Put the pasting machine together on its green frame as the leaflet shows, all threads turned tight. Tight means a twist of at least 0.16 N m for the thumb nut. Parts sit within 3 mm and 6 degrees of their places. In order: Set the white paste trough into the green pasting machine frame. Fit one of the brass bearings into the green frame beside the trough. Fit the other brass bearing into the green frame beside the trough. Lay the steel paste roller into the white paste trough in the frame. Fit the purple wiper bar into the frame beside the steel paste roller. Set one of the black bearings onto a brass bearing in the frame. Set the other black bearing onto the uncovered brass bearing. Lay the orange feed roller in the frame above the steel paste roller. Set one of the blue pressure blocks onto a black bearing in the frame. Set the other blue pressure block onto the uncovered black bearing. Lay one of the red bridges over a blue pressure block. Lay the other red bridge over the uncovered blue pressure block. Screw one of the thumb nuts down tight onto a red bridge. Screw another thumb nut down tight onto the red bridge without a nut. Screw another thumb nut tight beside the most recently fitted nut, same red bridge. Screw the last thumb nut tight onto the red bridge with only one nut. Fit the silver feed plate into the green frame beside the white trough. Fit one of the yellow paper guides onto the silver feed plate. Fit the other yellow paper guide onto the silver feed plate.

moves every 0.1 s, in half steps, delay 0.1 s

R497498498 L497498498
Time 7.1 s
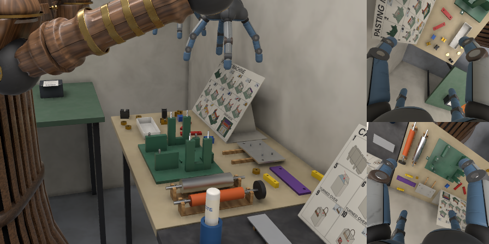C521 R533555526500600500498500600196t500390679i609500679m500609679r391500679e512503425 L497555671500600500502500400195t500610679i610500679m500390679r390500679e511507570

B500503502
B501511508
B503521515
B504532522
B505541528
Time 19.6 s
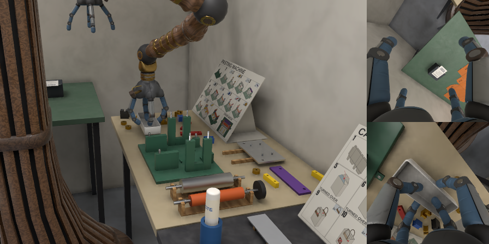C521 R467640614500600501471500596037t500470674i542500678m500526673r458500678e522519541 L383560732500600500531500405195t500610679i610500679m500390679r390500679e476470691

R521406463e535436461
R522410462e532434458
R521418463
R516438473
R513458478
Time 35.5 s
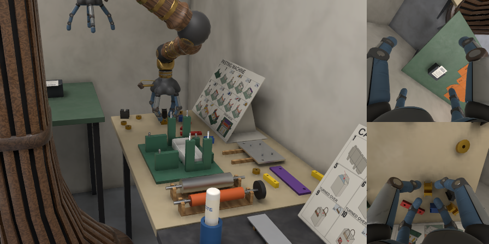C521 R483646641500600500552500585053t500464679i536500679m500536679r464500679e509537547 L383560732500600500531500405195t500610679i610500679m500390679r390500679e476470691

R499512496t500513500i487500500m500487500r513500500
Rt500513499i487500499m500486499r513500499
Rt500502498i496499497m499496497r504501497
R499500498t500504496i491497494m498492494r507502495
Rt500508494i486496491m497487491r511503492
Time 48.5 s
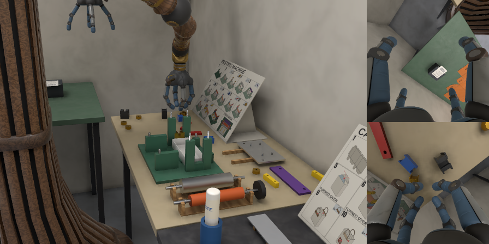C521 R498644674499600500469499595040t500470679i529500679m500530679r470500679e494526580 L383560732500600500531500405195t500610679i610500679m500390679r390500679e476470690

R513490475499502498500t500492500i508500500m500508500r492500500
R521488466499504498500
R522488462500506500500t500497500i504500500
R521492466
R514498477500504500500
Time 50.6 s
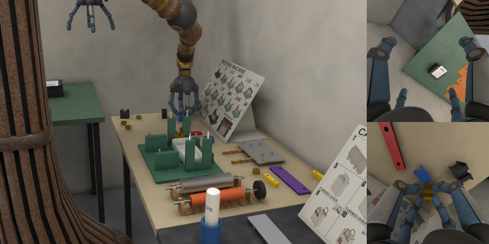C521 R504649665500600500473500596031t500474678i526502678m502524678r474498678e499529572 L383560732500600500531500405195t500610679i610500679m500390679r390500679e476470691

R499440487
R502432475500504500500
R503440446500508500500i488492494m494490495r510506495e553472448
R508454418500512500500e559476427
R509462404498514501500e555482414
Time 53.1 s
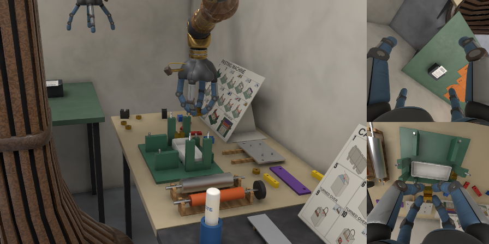C521 R515606550500600500532499595031t500474678i526502678m501525678r474499678e517498449 L383559732500600500531500405195t500610679i610500679m500390679r390500679e475470691

R507502406498514501500
R506520428497510500500
R503536455499508498500
R500542479
R500538494
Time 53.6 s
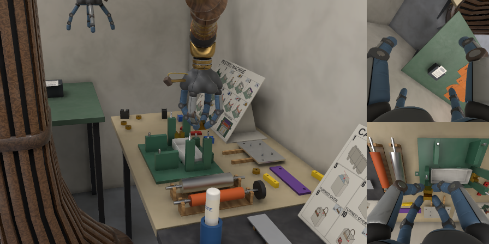C521 R517611525500600500545499589031t500474678i526502678m501525678r474499678e504496432 L383559731500600500531500405195t500610679i610500679m500390679r390500679e475470691

R500522500
hold
R497498500
hold
hold
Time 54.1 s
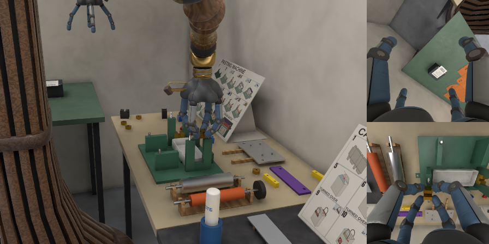C521 R518616525501600500545500589031t500474678i526502678m501525678r474499678e503499432 L383559732500600500531500405195t500610679i610500679m500390679r390500679e475470691

R497498500
hold
R496498501
hold
hold
hold
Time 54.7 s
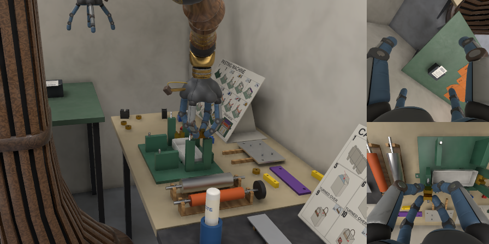C521 R517616525501600500545500589031t500474678i526502678m501525678r474499678e503500432 L383559732500600500531500405195t500610679i610500679m500390679r390500679e475470691

R500502500498498501500
R498506501497496503500
R497508503496496501500
R497508500496496501500
R497506500t501509496r511508495
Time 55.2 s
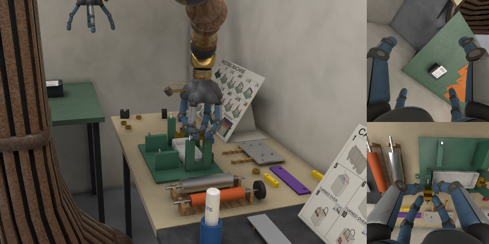C521 R517618525499600498543502590031t500474678i526502678m501525678r474499678e505500434 L383559732500600500531500405195t500610679i610500679m500390679r390500679e475470691

R497506500t501509496e508500509
R499508498t501509496
R499510498t501509495
R499506498
hold
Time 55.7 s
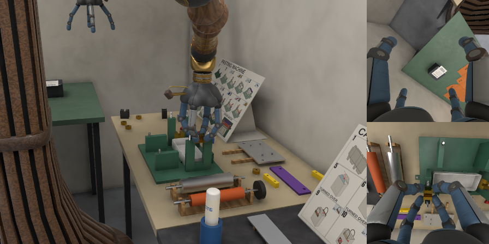C521 R517620525499600497542503591031t500474678i526502678m501525678r474499678e506501436 L383559732500600500531500405195t500610679i610500679m500390679r390500679e475470691

hold
R497518500
R497536500
R499546498
R500548497
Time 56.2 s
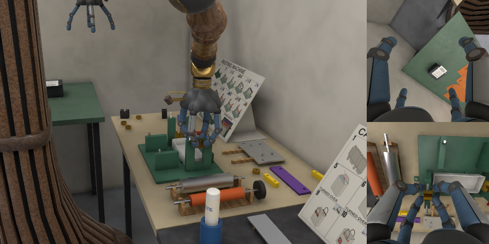C521 R517626525499600497542503591031t500474678i526502678m501525678r474499678e506504437 L383559732500600500531500405195t500610679i610500679m500390679r390500679e475470691

R499548498
R499546498
R497536500
R499524498t501507497i491496496m496492496r508504496e505512512
R499512498t500502499i497498499m498497499r503502499
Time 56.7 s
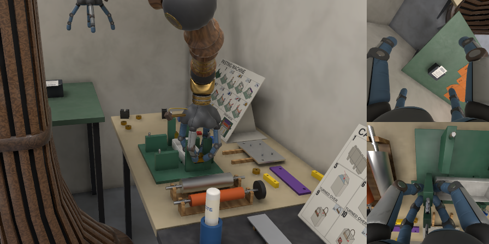C521 R517638525499600497542503591031t500474678i526502678m501525678r474499678e504513439 L383559732500600500531500405195t500610679i610500679m500390679r390500679e475470691

Rt500499500i501500500m500501500r499500500
Rt500499500i501499500r498501500
Rt500498500i502499500m499502500r498501500
Rt500498500i502499500m499503500r497501500
Rt500494500i506499500m498508500r494501500
Rt500494500i507498500m498509500r494501500
Rt500496500m498508501r496501501
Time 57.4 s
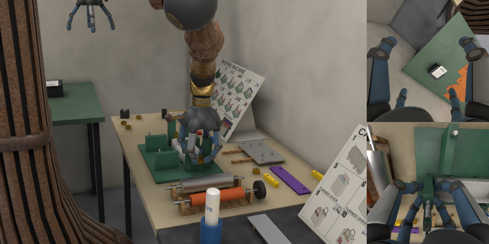C521 R517639525499600497542503591037t500471678i529502679m502527678r471498678e505513440 L383559732500600500531500405195t500610679i610500679m500390679r390500679e475470691

Ri502498500m498506501
Rm498505501
Rm499504501
R497498500
R497492500
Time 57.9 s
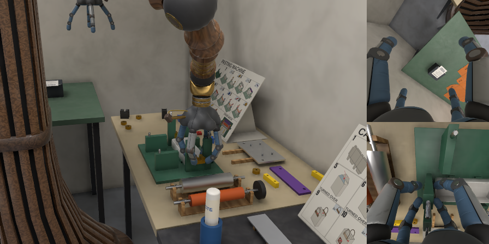C521 R517639525499600497542503591051t500466678i535500679m499536678r466500679e505513440 L383559732500600500531500405195t500610679i610500679m500390679r390500679e475470691

R500484500m500501502
R500462500m501497501
R499440498m501496500
R499416498
R497402497
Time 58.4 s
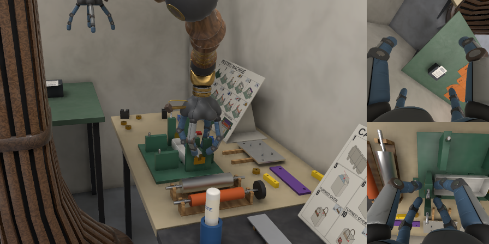C521 R517629525499600497542503591050t500466678i535500679m500535680r466500679e505508438 L383559732500600500531500405195t500610679i610500679m500390679r390500679e475470691

R499402493m500499499e505432482
R501414489t500497501i503500501m500503500r497500500e503434482
R501444480t500491501i509500501m500509500r491500500e494454481
R503472470500502500500t500486500i514500500m500514500r486500500e486470478
R505486461t500486500i514500500m500514500r486500500
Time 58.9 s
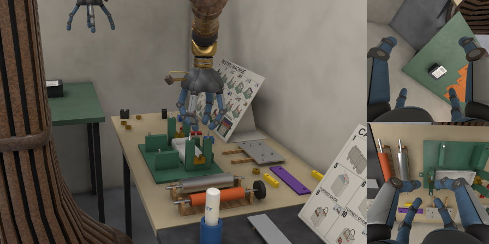C521 R517608522499600497542503591056t500462679i538500679m500538679r463500679e504492432 L383559732500600500531500405195t500610679i610500679m500390679r390500679e475470691

R506494455503502500500
R506500452
R506506452
R506514458
R505520466502502499500
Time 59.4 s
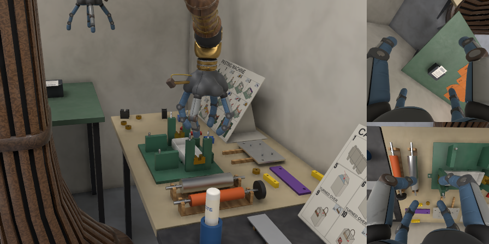C521 R520607509499600499543502590084t500448679i551500679m500551679r449500679e496487423 L383559732500600500531500405195t500610679i610500679m500390679r390500679e475470691

R503528468
R503536468
R502542469
R503546470500502500500e492522497
R505560463502502499500e490526498
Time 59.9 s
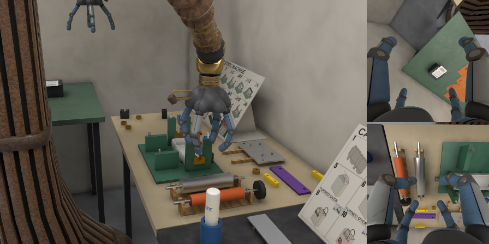C521 R521617500499600499544501590084t500448679i552500679m500552679r449500679e490490419 L383559732500600500531500405195t500610679i610500679m500390679r390500679e475470691

R507572459
R502564469
R500546482
R499522493
hold
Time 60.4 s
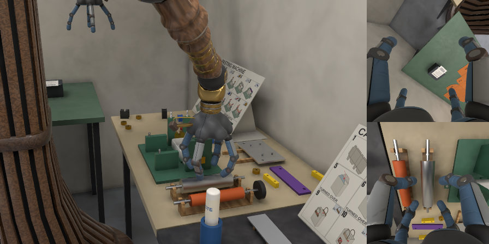C521 R523634493500600500545500589084t500448679i552500679m500552679r449500679e487499418 L383559731500600500531500405195t500610679i610500679m500390679r390500679e475470691

hold
hold
hold
R498516501e486532499
R498532501e472558498
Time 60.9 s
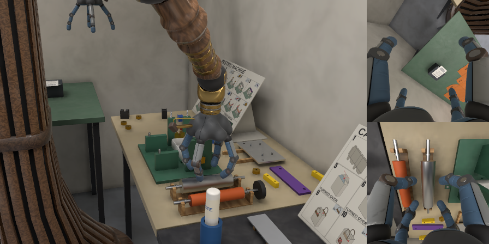C521 R523634493500600500545500589084t500448679i552500679m500552679r449500679e487499418 L383559732500600500531500405195t500610679i610500679m500390679r390500679e475470691

R497540500
R499538498t500504500i496500500m500496500r503500500
R498530501t500509500i491500500m500491500r509500500
R498522501t500513500i487500500m500487500r512500500
Rt500513500i487500500m500487500r513500500
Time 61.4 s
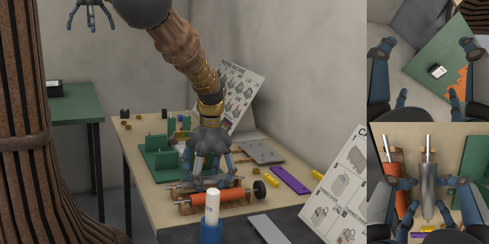C521 R523643493500600500545500589076t500453679i548500679m500548679r452500679e483510419 L383559731500600500531500405195t500610679i610500679m500390679r390500679e475470691

R497502500t500506500m500486500r513500500
Rt500506497i492499496m499492496r507501497
Rt500515492i480497490m498481490r518502490
Rt500524488i469497483m497470483r530503483
Rt500525488i468496483m496468483r531504484
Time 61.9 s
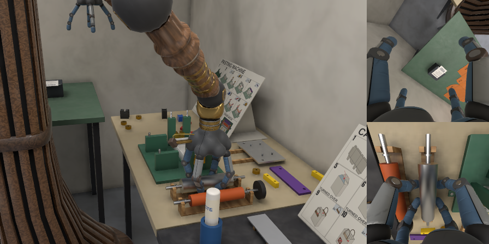C521 R522645493500600500545500589056t500461678i538503678m503537678r463497677e483512420 L383559731500600500531500405195t500610679i610500679m500390679r390500679e475470691

Rt500523489i470492485m493471485r526506487
Ri472489486m490473486r523508488
Ri472488486m489473486r523509488
R498492501i472487486r523510488
R498474501
R497454503i472485486m488473486r524511488
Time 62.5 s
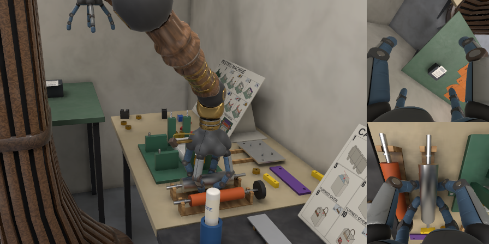C521 R523645493500600500544500590052t500463678i535506677m506534677r467495676e483511420 L383559731500600500531500405195t500610679i610500679m500390679r390500679e475470691

R495442507500498500500
R494438511500492500500i473483486m487473486r524513488
R495442518500486500500t501523489i473482486
R491448524500482500500i473481485m486473486r524514487
R491446529500478500500
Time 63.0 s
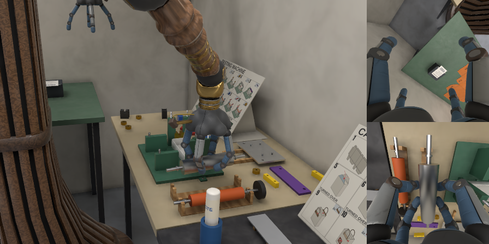C521 R522630496501600500537500593052t500463678i535505677m505534677r467495676e484502417 L383559731500600500531500405195t500610679i610500679m500390679r390500679e475470691

R492442531500476500500t501522489i473479485m485474486r524515487e535452512
R491448529500478500500
R490456525501480502500t501522489i473478485m484474486r525517487
R490452528501478502500
R489446533500474500500
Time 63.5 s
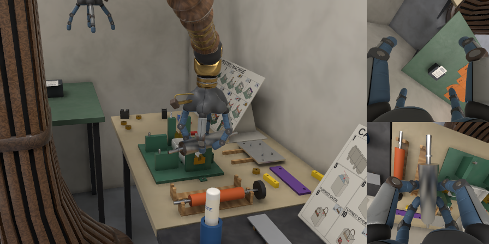C521 R520616504500600501517499599052t500463678i535505677m505534677r467495676e491491419 L383559732500600500531500405195t500610679i610500679m500390679r390500679e475470691

R491458529500476500500t501522489i473478485m482474486r525518487
R491472526500480500500
R491476526500482500500t501522489m481473485r525519486
R493476528500480500500
R493478528500478500500t501523489m481473485r525521486
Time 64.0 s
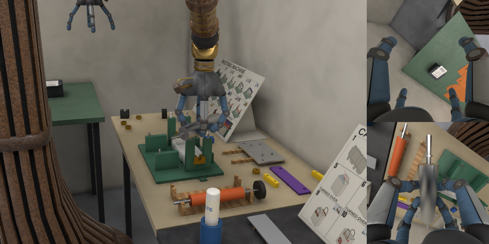C521 R518607512500600500495500600052t500463678i535505677m505534677r466495676e498484424 L383559732500600500531500405195t500610679i610500679m500390679r390500679e475470691

R491482529500476500500t501523489m480473485
R488486537500472500500t501523489
R486488544500466500500t501523489m479473485r525521486
R487492543500466500500t501523488e542488545
R489494539500470500500t501523488m478473484
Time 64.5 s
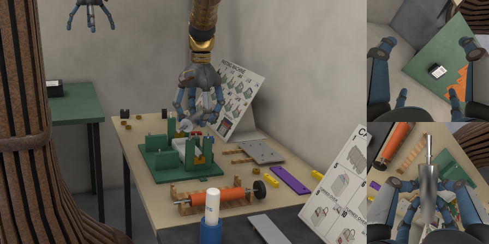C521 R516604521500600500471500596052t500463678i535505677m505535677r466496676e506481432 L383559732500600500531500405195t500610679i610500679m500390679r390500679e475470691

R490496531500476500500t501523488
R490496525501480502500t501523488
R488498532501476502500t502523488
R488500540502468499500t502523488
R487504546502464499500t502523488
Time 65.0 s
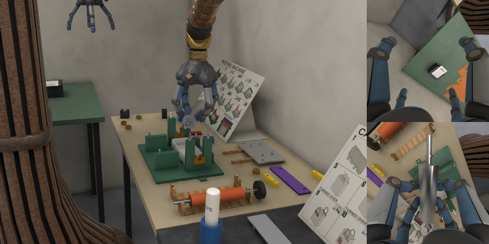C521 R513604531500600500448500585052t500463678i535505677m504535677r466496676e514480441 L383559732500600500531500405195t500610679i610500679m500390679r390500679e475471691

R487508546500464500500t502523488
R489510539500470500500t502523488
R490512531500476500500t502523488
R490516528500478500500t502523488
R490518528502478499500t502523488
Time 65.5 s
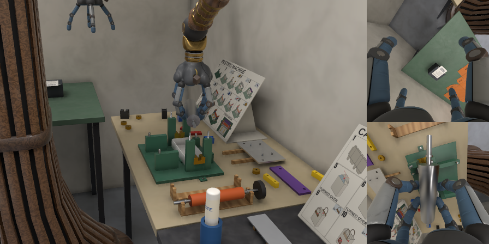C521 R511608543500600500423500564052t500463677i535505677m504535677r466496676e522482454 L383559732500600500531500405195t500610679i610500679m500390679r390500679e475471691

R491518529502476499500t502523488e520510547
R491520526500478500500t502523488
R493530522500482500500t502523488
R495544515502488499500t502523488
R495566507502494499500t502523488
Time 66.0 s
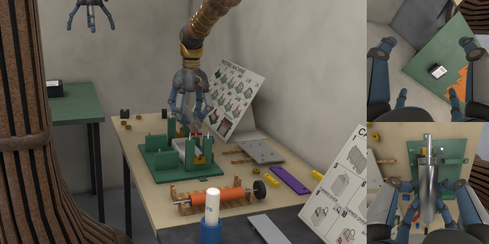C521 R509615550500600500412500548052t500463677i535505677m504535677r466496676e527486465 L383560732500600500531500405195t500610679i610500679m500390679r390500679e475470691

R497582500500498500500t502523488
R497572497t502523488
R499548498t502523488
R499522498t502523488i473477485
Rt502523488
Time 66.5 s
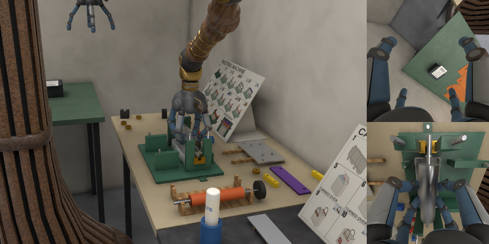C521 R509634551500600500411500546052t500463677i535505677m504535677r466496676e526501469 L383559732500600500531500405195t500610679i610500679m500390679r390500679e475470691

Rt502523488r524522486
Rt502523488
Rt502523488
Rt502523488
R500496497t502523488
Rt502523488
Rt502523488
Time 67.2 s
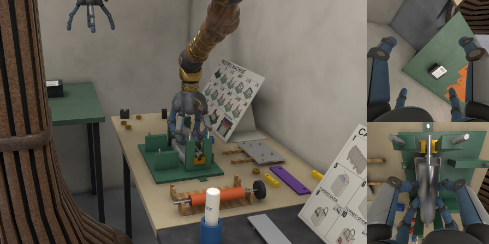C521 R509634551500600500411500546052t500463677i535505677m504535677r466496676e526502469 L383559732500600500531500405195t500610679i610500679m500390679r390500679e475470691

Rt502523488
Rt502523488
Rt502523488
R497500497t502523488
R499504496499498498500t502523488
R499506496497496500500t502523488
R497506497497496500500t502523488e498514507
R497506497t502523488e492524499
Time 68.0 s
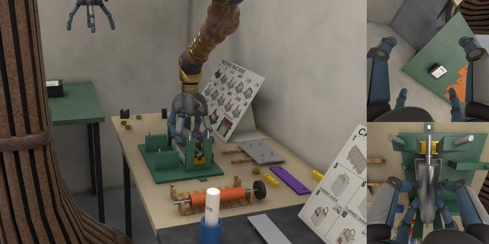C521 R509636551500600499410501544052t500463677i535505677m504535677r466496676e526502470 L383559732500600500531500405195t500610679i610500679m500390679r390500679e475470691

R497506497499500498500t502523488e489526494
R497506497t502523488e490522495
R499508498t502523488
R499508498t502523488
R499506498t502523488
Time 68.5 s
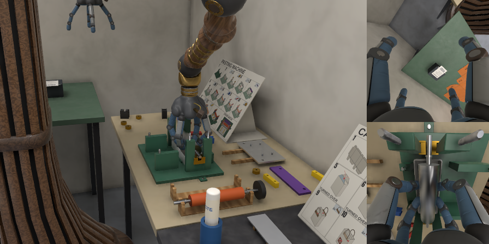C521 R509639551501600498410502544052t500463677i535505677m504535677r466496676e524508469 L383559732500600500531500405195t500610679i610500679m500390679r390500679e475470691

R497506500t502523488
R497508500t502523488
R499496498t502523488
Rt502523488
Rt502523488
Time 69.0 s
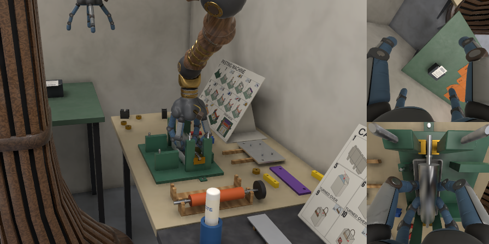C521 R509640551501600498410502544052t500463677i535506677m504535677r466496676e524509469 L383560732500600500531500405195t500610679i610500679m500390679r390500679e475470691

Rt502523488
Rt502523488
Rt502523488
Rt502523488
R499500498t502523488
R499506498t502521489i473483486m484473486r524516487
R499506498500498500500t501510496i487494495m495488495r511505496
Rt500499500i500500501m500500501r500501500
Ri501499500m500501500r499501500
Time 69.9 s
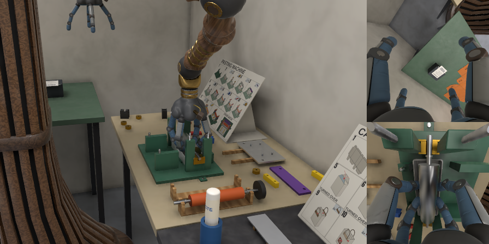C521 R509640551501600498410502543052t500463677i535506676m504535677r466495676e524509469 L383559732500600500531500405195t500610679i610500679m500390679r390500679e475470691

Rt500498500i502499500m500502500r498501500
Rt500497500i503498500m499503500r498502500
Rt500495501i504498501m499505501r496502501
Rt500489502i511495502m497512503r488504502
Rt500487503i514495503m495516504r485505503
Rt500485503i515494503m494517504r484506503
